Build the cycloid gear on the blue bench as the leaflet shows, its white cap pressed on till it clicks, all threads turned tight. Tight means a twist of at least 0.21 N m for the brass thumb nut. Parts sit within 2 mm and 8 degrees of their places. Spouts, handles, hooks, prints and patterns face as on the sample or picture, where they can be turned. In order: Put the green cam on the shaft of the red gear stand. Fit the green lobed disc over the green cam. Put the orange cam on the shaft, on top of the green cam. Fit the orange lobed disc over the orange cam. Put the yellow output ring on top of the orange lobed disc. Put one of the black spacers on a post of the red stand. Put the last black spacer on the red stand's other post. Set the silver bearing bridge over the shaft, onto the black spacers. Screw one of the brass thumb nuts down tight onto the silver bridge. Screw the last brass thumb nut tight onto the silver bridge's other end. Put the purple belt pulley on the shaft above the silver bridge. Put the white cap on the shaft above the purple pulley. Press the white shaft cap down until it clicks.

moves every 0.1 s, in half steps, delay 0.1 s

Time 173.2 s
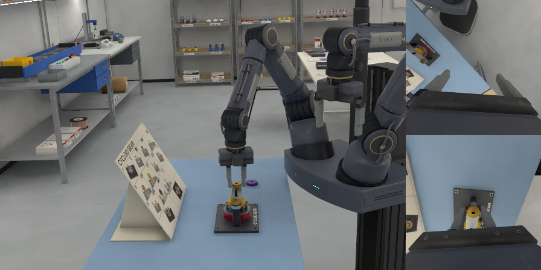C517 R522665660500600500598500519035e550548704 L585595578500600500565500424110e657541611

R501498501499388499500
R501500501499386499500
R500500503500388500500
R500500503500390500500
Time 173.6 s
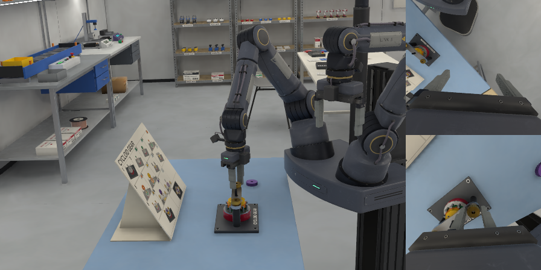C517 R522665660500600500551500586035e543550710 L585595578500600500565500424110e657541611

R503498503500388500500
R503498503500388500500e478514521
R501500501500390500500
R501500501499398499500
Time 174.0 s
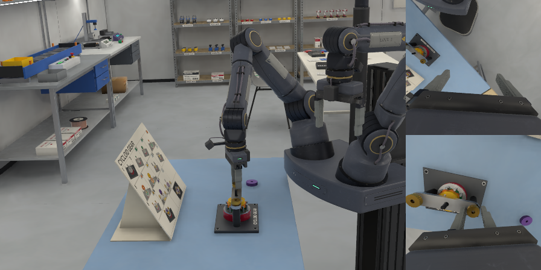C517 R522665660500600501469499595035e537553715 L585595578500600500565500424110e657541611

R500498503499424499500
R500498503499452501483
R501500501499478501500
hold
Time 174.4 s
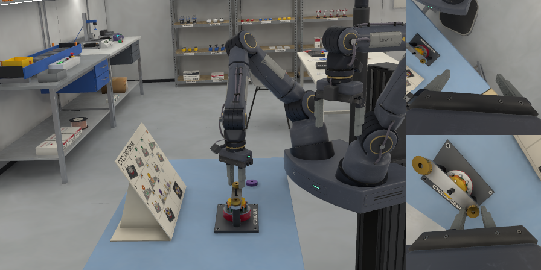C517 R522665660500600500427500569035e534556719 L585595578500600500565500424110e657541611

hold
hold
hold
R501498501500514500500
R501498501500536500500
